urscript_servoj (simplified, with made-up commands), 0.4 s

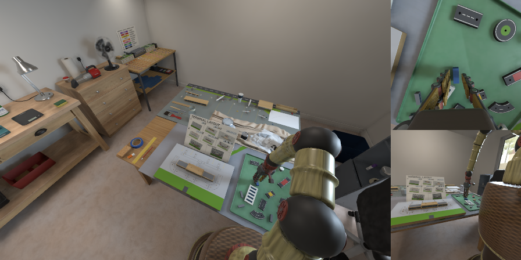R joints 23 31 40 87 0 21 -31, 526 -205 66, 0 0 -100, 15 -99 0, 31. Torso joints 269. Base. Camera 58 198 1052, 67 8 -73, 12 -99 0
servoj([0.3930, 0.5443, 0.7010, 1.5180, 0.0011, 0.3752, -0.5494])
rq_move(194)
set_torso([0.269])
set_base([0.000, 0.000, 0.0000])

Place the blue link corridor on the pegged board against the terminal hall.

servoj([0.3934, 0.5868, 0.7109, 1.4909, 0.0016, 0.3501, -0.5498])
set_base([0.000, 0.000, 0.0001])
